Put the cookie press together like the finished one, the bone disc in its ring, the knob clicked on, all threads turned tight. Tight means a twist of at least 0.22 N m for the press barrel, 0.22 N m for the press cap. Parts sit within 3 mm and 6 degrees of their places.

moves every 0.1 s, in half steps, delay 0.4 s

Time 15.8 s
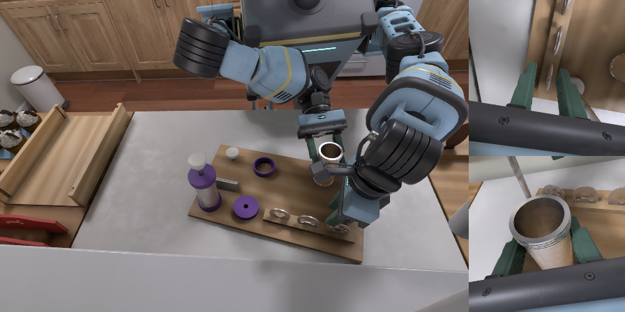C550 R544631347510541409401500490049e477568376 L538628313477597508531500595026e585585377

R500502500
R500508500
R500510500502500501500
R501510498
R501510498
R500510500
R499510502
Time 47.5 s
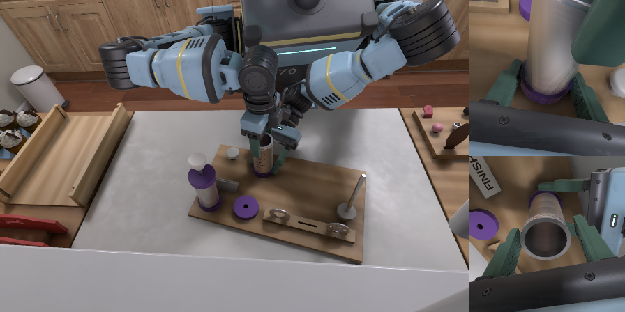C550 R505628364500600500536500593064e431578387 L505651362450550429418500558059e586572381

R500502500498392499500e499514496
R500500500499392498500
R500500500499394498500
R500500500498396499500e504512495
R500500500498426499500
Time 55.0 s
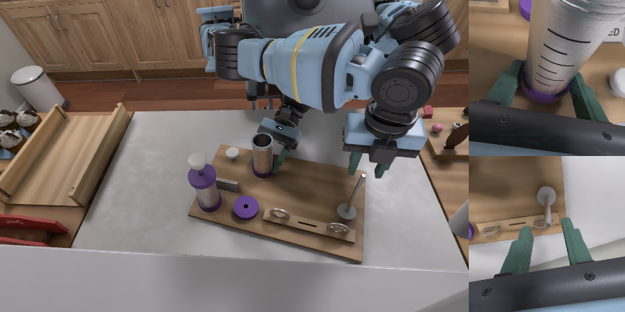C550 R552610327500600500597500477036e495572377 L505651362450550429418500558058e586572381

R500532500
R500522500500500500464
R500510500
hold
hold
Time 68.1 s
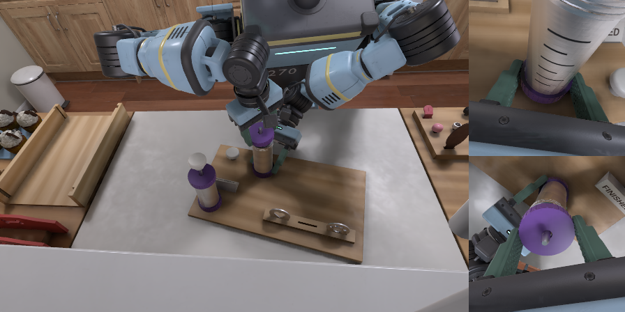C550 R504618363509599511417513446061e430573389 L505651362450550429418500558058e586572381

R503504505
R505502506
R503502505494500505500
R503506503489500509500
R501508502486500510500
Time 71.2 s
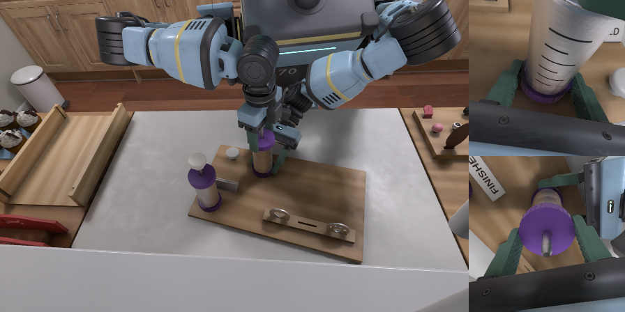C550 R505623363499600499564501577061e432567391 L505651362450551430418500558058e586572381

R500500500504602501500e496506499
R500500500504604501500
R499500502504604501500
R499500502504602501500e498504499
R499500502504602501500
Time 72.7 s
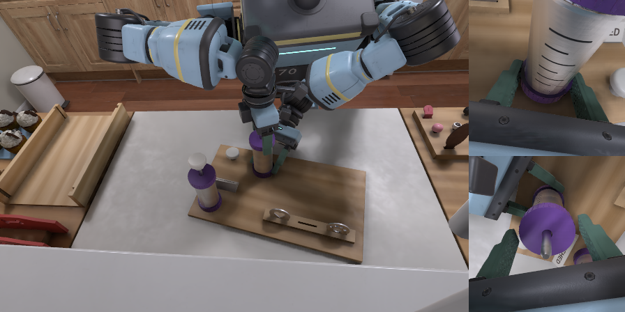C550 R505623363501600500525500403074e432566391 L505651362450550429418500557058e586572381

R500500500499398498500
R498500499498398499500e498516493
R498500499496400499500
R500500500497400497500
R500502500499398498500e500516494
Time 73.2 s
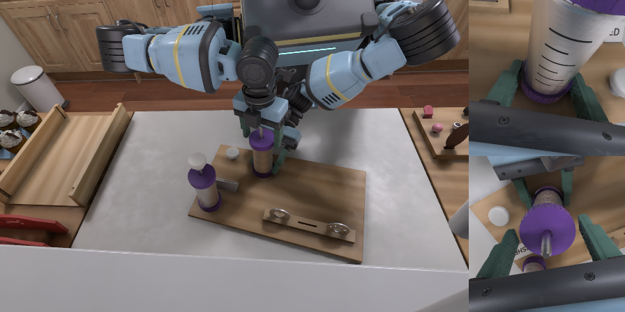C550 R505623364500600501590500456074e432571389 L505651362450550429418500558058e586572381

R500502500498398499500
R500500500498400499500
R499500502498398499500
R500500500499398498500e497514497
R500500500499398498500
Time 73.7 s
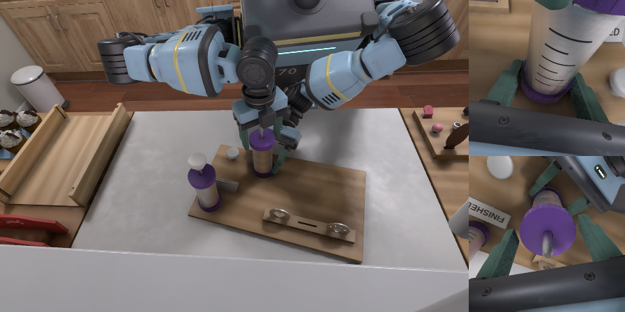C550 R505624363500600501587500549074e431576387 L505651362450550429418500558058e586572381

R500500500499400498500
R500500500498398499500
R500500500498398499500e501510496
R500500500499398498500
R500500500499406498500
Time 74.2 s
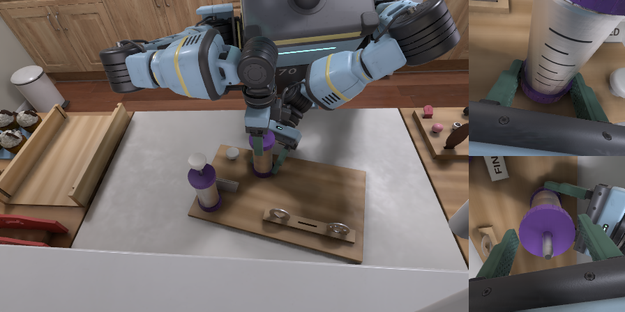C550 R505623363499600500510500599074e431581386 L505651362450550429418500558058e586572381

R500500500498442499500
hold
R500500500500498500500
R500502500500500500476
hold
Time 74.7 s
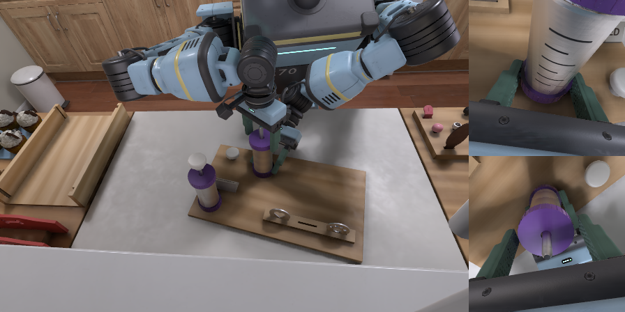C550 R505623363500600500426500567074e431585384 L505651362450550429418500558058e586572381

hold
hold
R499500502502508501500
R499500502502542501500
R500500500502580501500e498482506
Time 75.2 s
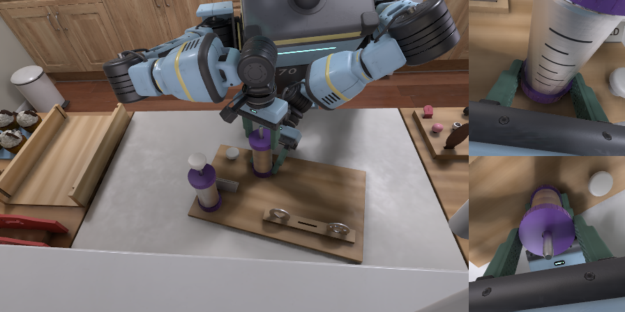C550 R505623363500600499420500560062e432586384 L505651362450550429418500558058e586572381

R500500500503598503500
R500500500503602503500
R499500502503602503500
R498500501503600503500e500480506
R498500501503600503500
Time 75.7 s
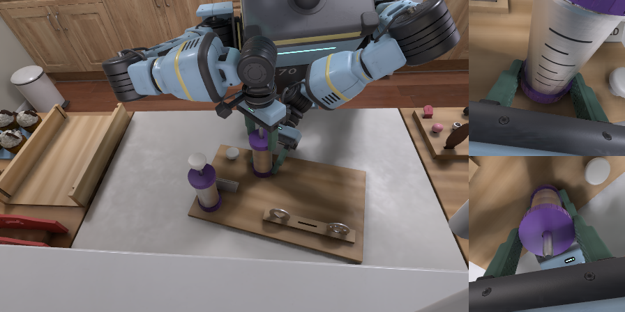C550 R505623363500600499442501582062e431584385 L505651362450550429418500558058e586572381

R499500502504602501500
R500500500504602501500
R500500500504602501500e502478507
R500500500503602503500
R500500500503602503500
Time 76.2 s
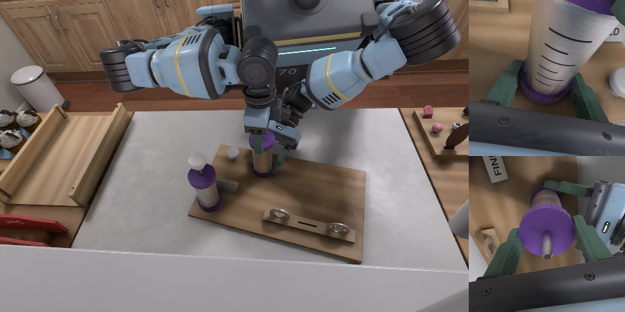C550 R505624363500600499533501594062e431580386 L505651362450551430418500558058e586572381

R500500500503600503500
R500500500501600502500
R500500500501602502500e502478509
R500500500503602503500
R499500502503602503500
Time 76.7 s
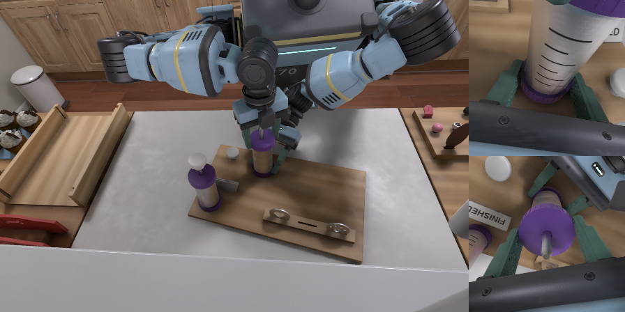C550 R505624363500600500596500526062e431575388 L505651362450551430418500558058e586572381

R498500501503602503500e506476508
R498500501505602504500
R499500502505594504500
R499500502503558503500
R499500502503520503500
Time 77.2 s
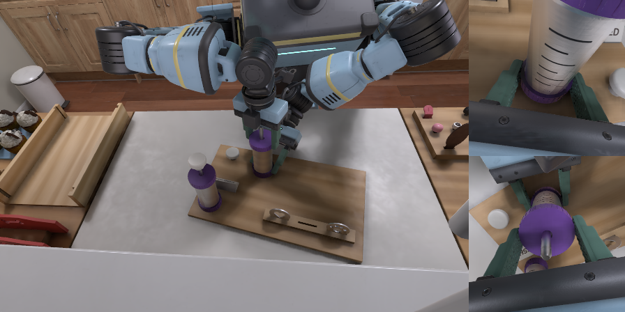C550 R505624363501600500577499436062e431571390 L505651362450551430418499558058e586572381

hold
hold
R499500502504500501512
hold
hold
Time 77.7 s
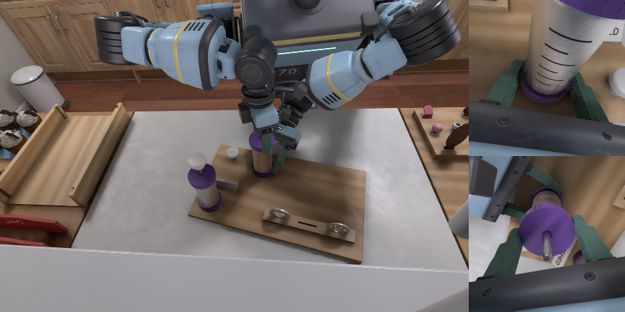C550 R505624363501600499523498403062e432567391 L505651362450551430418499558058e586572381

hold
R498500499500478500500
R498500499498436499500
R500500500498408499500e500512494
R500500500498400499500
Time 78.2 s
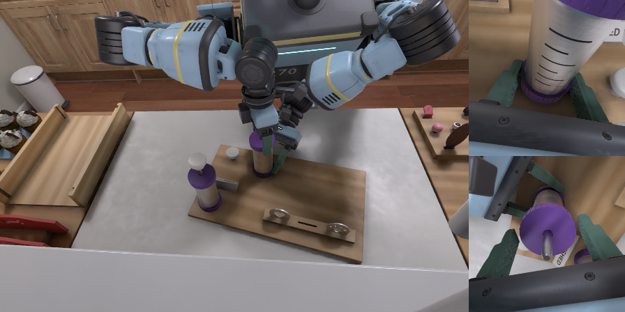C550 R505624364501600500523500403074e432567391 L505651362450550429418500557058e586572381

R500500500498400499500
R500500500499400498500
R500500500499400498500e498518493
R500500500498400499500
R500500500496400499500
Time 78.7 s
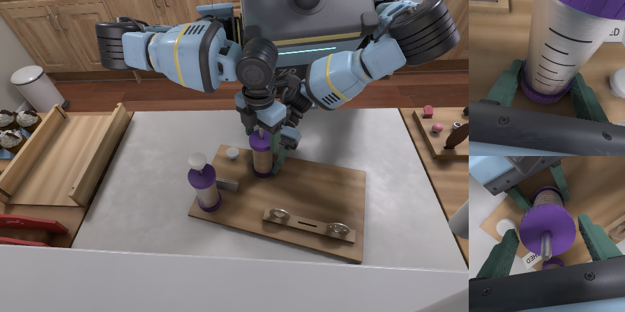C550 R505624364500600500574500433074e432570390 L505651362450550429418500558058e586572381

R500500500499400498500e497516495
R498500499499400498500
R500500500498400499500
R500500500498400499500e500516494
R500500500499398498500
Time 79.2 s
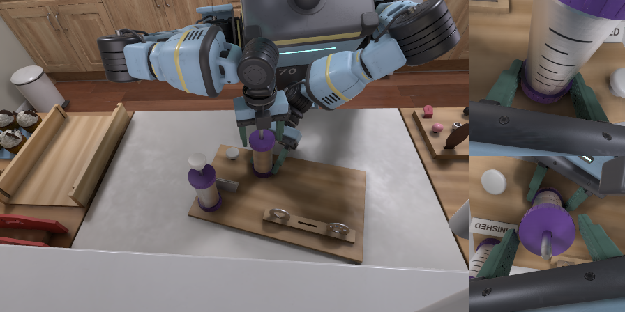C550 R505624363500600500598500521074e431576387 L505651362450550429418500558058e586572381

R500500500499398498500e497514497
R500500500499400498500
R500500500498400499500
R500500500496400499500e501512496
R500500500499400498500
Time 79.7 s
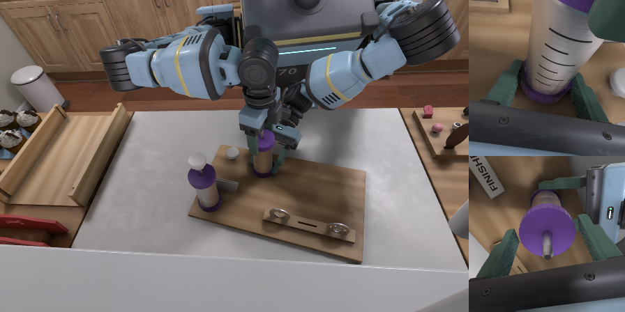C550 R505624363499600500540500592074e431580386 L505651362450550429418500558058e586572381

R500500500499400498500
R500500500499400498500e499512498
R500502500498400499500
R500500500498422499500
R500502500500462500500
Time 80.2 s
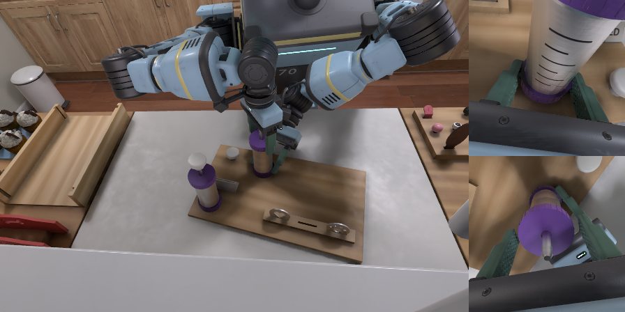C550 R505624363499600500449500586074e431584385 L505651362450550429418500558058e586572381

hold
hold
R500498500500502500476
hold
hold
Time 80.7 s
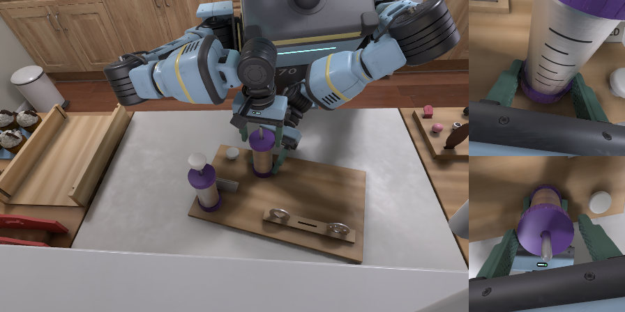C550 R505624363500600499404500529074e432587384 L505651362450550429418500558058e586572381

hold
R499500502500522500500
R499502502502562501500
R500502500501588502500e496484505
R500502500501596502500
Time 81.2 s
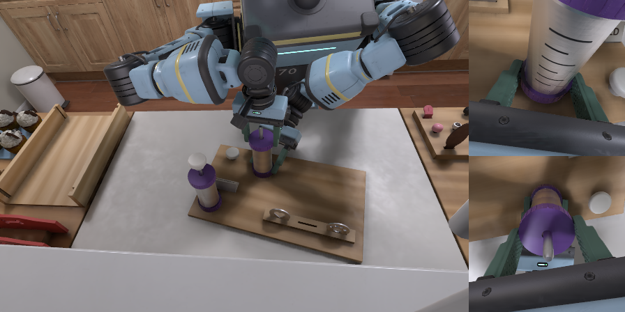C550 R505624363500600499404500530061e432587384 L505651362450550429418500558058e586572381

R498500499503598503500
R498500499503598503500e499486504
R498500501503598503500
R499500502503598503500e503478505
R499500502503598503500
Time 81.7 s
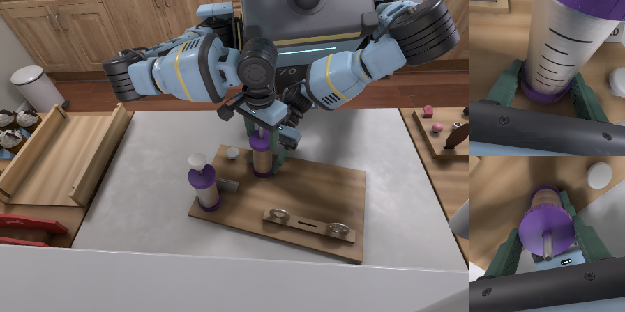C550 R505624363500600499436501577061e431585384 L505651362450550429418500558058e586572381

R499500502503598503500
R499500502504598501500
R499500502504598501500e501486504
R500500500504598501500
R500502500504598501500e500482506
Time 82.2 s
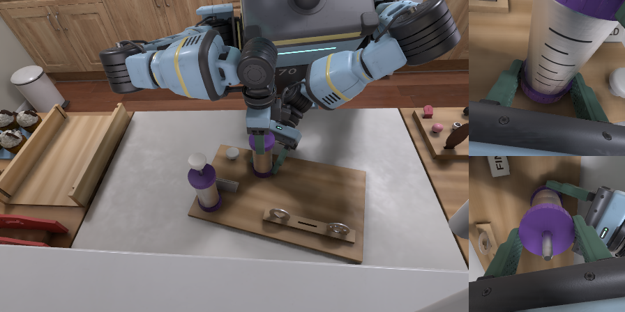C550 R505624363500600499523501597061e431580386 L505651362450551430418500558058e586572381

R500502500504600501500
R500500500504598501500
R500500500504598501500e502482507
R500500500503598503500
R500500500501590502500
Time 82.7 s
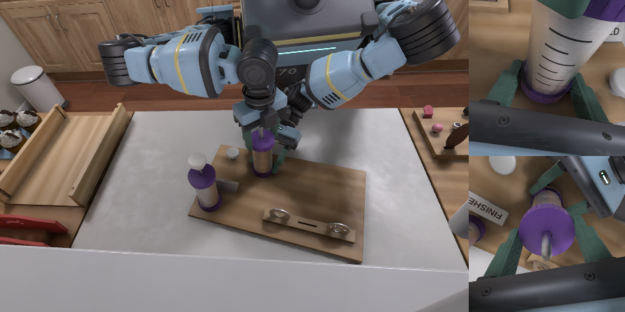C550 R505624363500600500592500540061e431576387 L505651362450551430418500558058e586572381

R500500500501576502500
R500500500503562503500
R499500502503552503500e503484505
R498500501501540502500
R498500501501530502500
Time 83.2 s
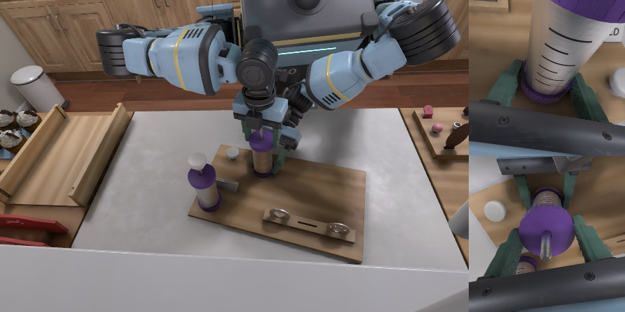C550 R505624363501600500588499452061e431572389 L505651362450550429418500558058e586572381

R498500499501520502500
hold
hold
R499500502503526503500
R499500502503546503500
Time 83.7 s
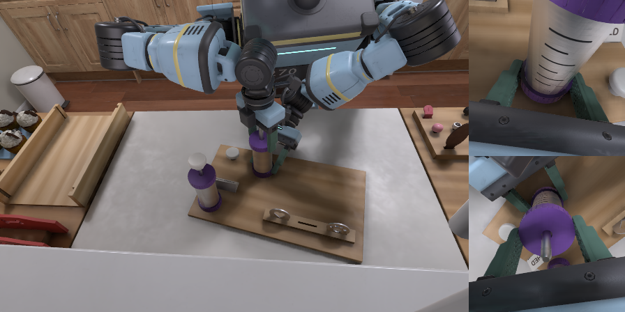C550 R505624363501600500558499419061e431569390 L505651362450550430419500558058e586572381

R499500502503534503500
R499500502502514501500
hold
hold
R500500500504502501523
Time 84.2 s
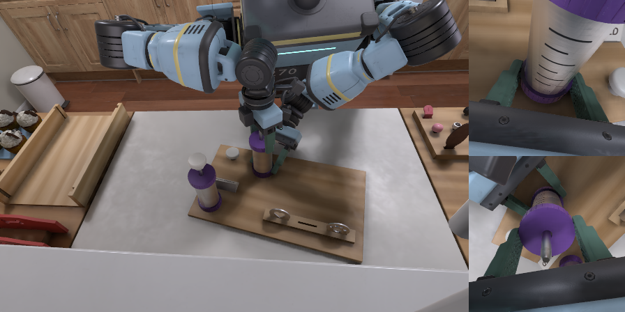C550 R505624363501600499541499409061e432568391 L505651362449551430419499558058e586572381

hold
R500500500
hold
R500498500
R500484500500502500500
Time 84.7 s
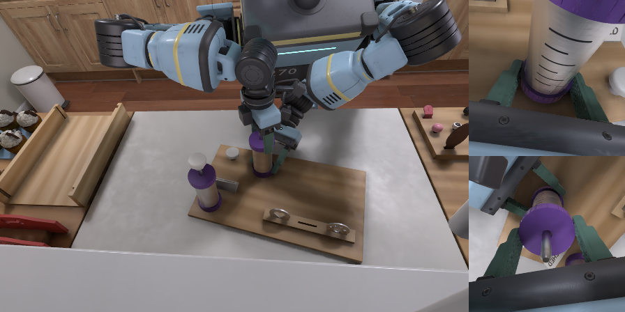C550 R505624363501600500536499407068e432568391 L505651362450551430419500558058e586572381

R500464500498504499500
R498444499498506499500
R493434504500506500500
R469442518502508501500e477496520
R444464533502508501474e453510532
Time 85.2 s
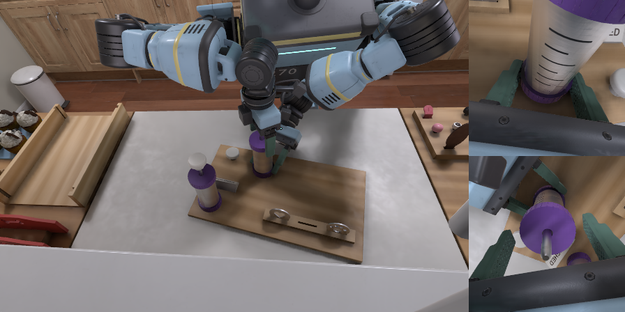C550 R505623364501600501535501406084e432568391 L505651362450550429418500557058e586572381

R431514540500508500500
R434562538499510502500
R449596530501510502500
R466608521500508500500
R476602516500506500500
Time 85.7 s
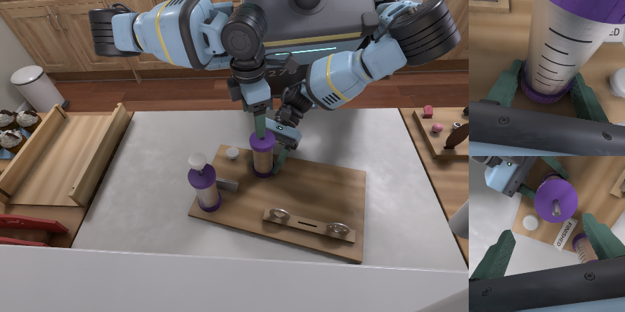C550 R498609367501600501528500404077e427565396 L505651362450550429418500558058e586572381

R481586513500506500500e481536509
R487558509500504500500
R492534506
R497516503500502500500
hold
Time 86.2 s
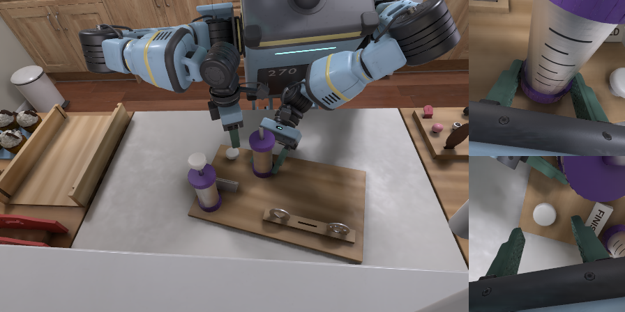C550 R486633375501600500521500402058e413579403 L505651362450550429418500558058e586572381

hold
hold
hold
R499510498501500502500
R499520496
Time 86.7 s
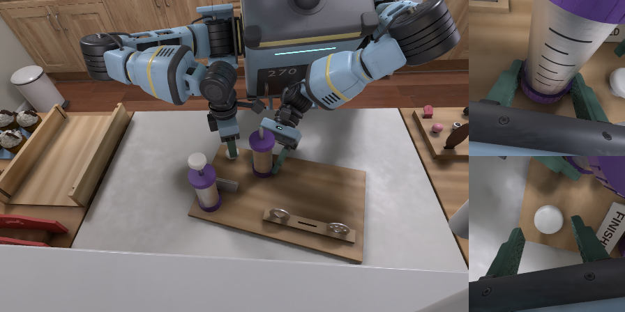C550 R484642376501600500518500402058e411582404 L505651362450550429418500558058e586572381

R501530498
R500534500
R500530500
R500520500500500500468
R500510500
hold
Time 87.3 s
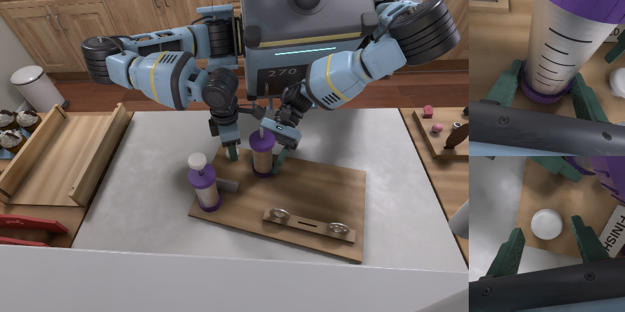C550 R484647376500600501518501402058e412584403 L505651362450550429418500558058e586572381

hold
hold
hold
R500498500
R500484500500498500500
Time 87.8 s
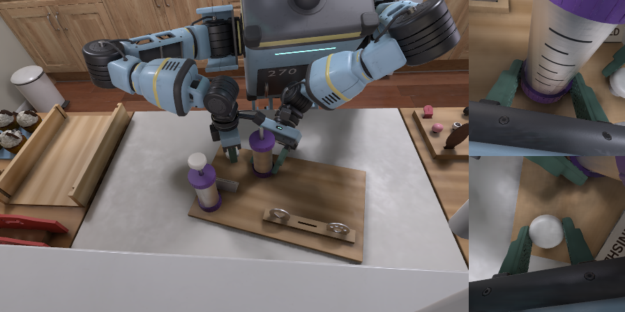C550 R484650376500600501518501402038e412586402 L505651362450550429418500558058e586572381

R501466498500496500500
R506438495500494500500e505470504
R511414493500492500500e512458502
R516396490500492500500e516450501
R518388489500492500500e521450498
R518386489500490500500e526450495
R521388487500490500500e531448495
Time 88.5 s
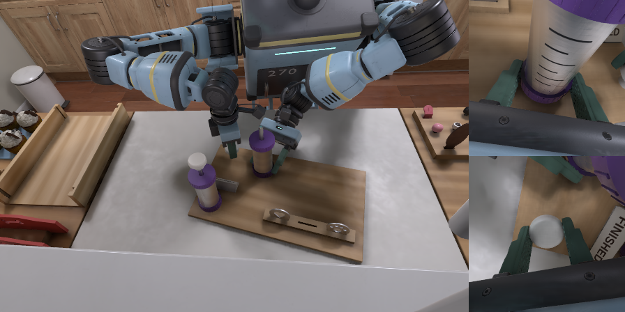C550 R484643375500600501521501402038e412583403 L505651362450550429418500558058e586572381

R534396479500490500500
R548408473500490500500
R559436466500492500500
R561466464498492499500
R548488473
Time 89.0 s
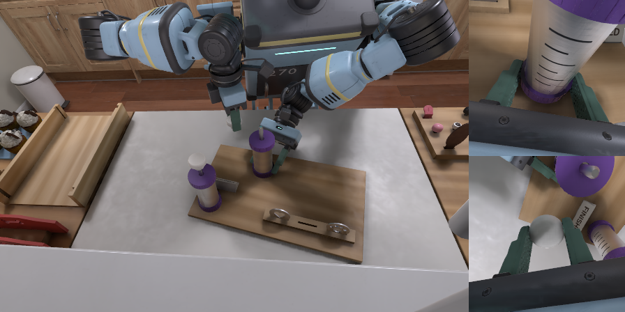C550 R489613372500600500529500404038e418569402 L505651362450550429418500558058e586572381

R531496482
R513500491
R502500499500498500500
hold
R500500500500500500500
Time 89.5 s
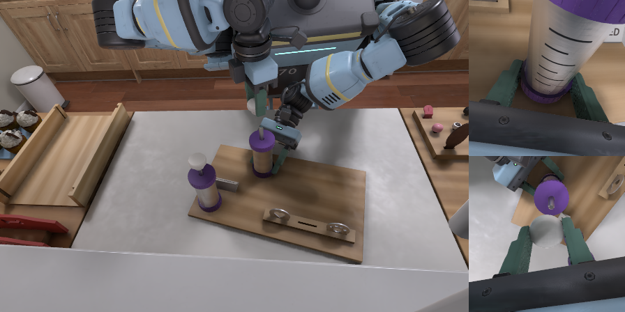C550 R503597364499600500536500407038e434560394 L505651362450550429418500558058e586572381

R500504500
R498516499
R496528499
R496538499
R498542499501500498500
